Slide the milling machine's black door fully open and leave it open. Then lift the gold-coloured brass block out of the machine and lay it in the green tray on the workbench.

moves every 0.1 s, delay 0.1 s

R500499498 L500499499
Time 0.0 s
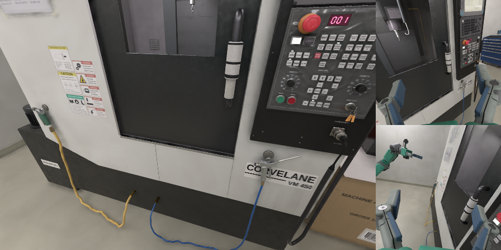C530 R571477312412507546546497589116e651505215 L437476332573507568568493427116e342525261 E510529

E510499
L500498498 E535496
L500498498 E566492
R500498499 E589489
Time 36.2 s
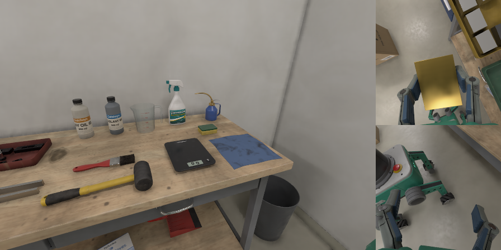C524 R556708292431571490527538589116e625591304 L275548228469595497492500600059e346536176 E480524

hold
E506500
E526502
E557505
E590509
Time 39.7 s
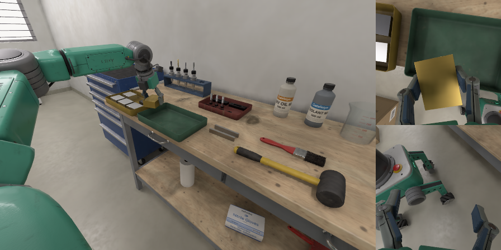C530 R583705209458571556590538520116e628588155 L464572425511595528593501462059e399523348 E541530

L532518501500513499500
L521526503500508499500
L512530504
L505529504
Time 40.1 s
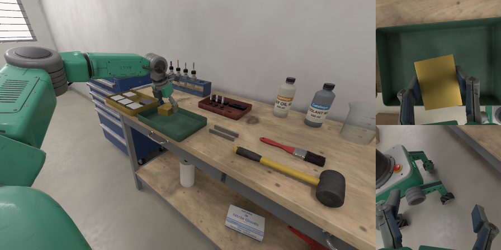C530 R583705209458571556590538520116e627588154 L478583427516595525584500445059e409523352 E541530

L503523502
L500514500
L499506499
L499499498
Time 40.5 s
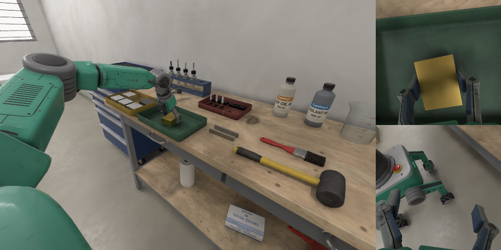C530 R583705209458571556590538520116e627588154 L480597429517595525583500445059e412527354 E541530

hold
hold
L500499499500499500527
hold
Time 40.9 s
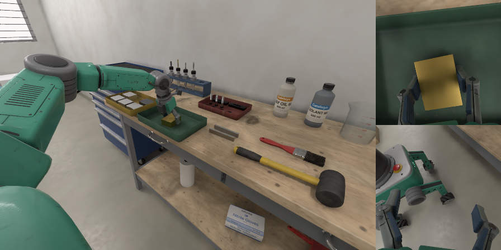C530 R583705209458571556590538520116e627589155 L480597429517595526583500445059e413527355 E541530

hold
L499499498
hold
hold
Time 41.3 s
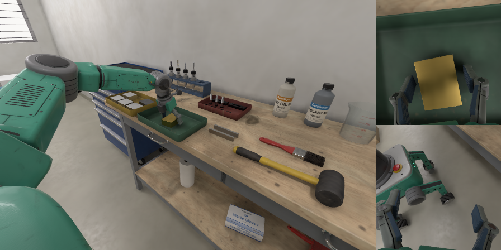C530 R583705210458571556590538520116e627589155 L479597429517595526584500446086e413527355 E541530

L500496498
L499482497
L498466496500500500530
L497458495
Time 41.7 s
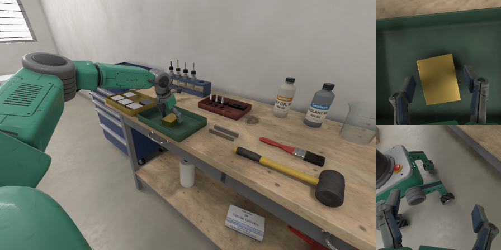C530 R583705210458571556590538520116e627589155 L479593429517595526584500446086e412526355 E541530

L497458495
L497455494
L497452493
L496450492
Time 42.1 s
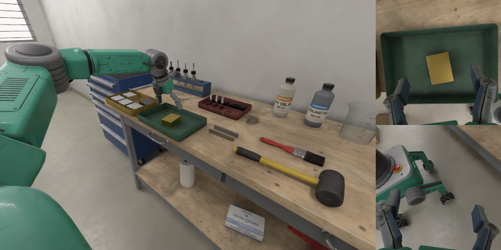C530 R583705210458571556590538520116e627589155 L478574427517595526584500445114e409521352 E541530

L496450492
L496450492
L496453492
L498471494
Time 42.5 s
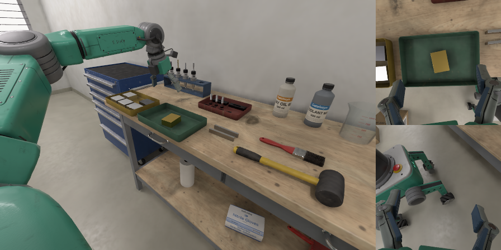C530 R583705210458571556590538520116e627589155 L476551424517595526584500446116e408513349 E541530

L499489498
hold
hold
hold
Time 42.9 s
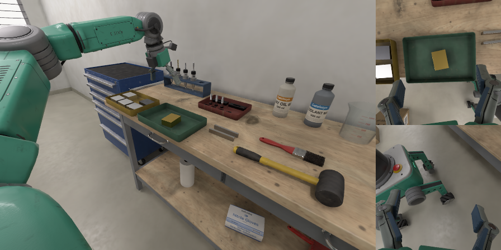C530 R583705210458571556590538520116e627589155 L476549424517595526584500446116e409512349 E541530

L500498498
L500499499
L499500499
L498500499
L499499499
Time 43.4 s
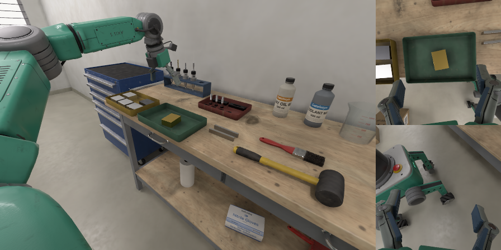C530 R583705210458571556590538520116e627589155 L475549424517595526584500446116e409512349 E541530

hold
hold
hold
hold
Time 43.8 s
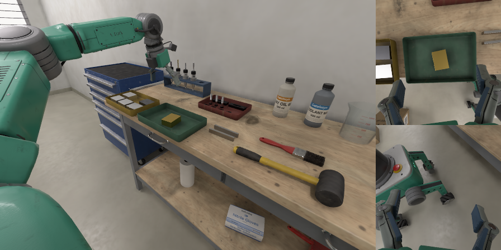C530 R583705210458571556590538520116e627589155 L475549424517595526584500446116e408512349 E541530

hold
hold
hold
hold
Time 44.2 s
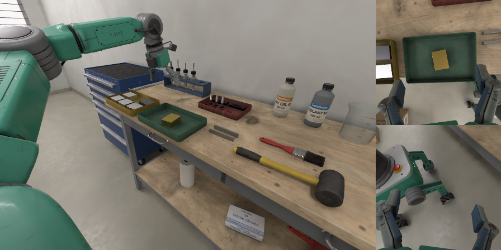C530 R583705210458571556590538520116e627589155 L475549424517595526584500446116e408512349 E541530

done
